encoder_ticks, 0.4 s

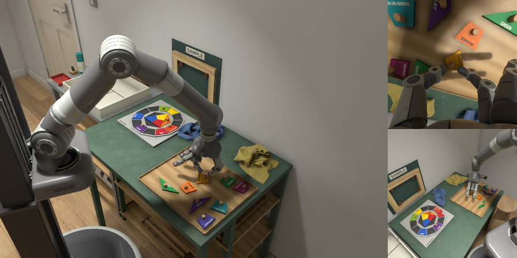R joints 21 36 14 103 -25 51 -149, 592 -92 60, -2 1 -100, -70 72 2, 24, tips 0 -25 176, 30 122 159, 0 22 178, -30 123 159. Torso joints 721. Camera 187 -997 1009, 29 75 -60, 94 -35 2
2291,2453,2210,3222,1769,2628,351,24,0,-25,176,30,122,159,0,22,178,-30,123,159,721

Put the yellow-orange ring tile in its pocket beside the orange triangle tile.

2288,2461,2208,3224,1769,2615,359,18,0,-22,175,30,123,158,0,16,176,-30,123,158,721
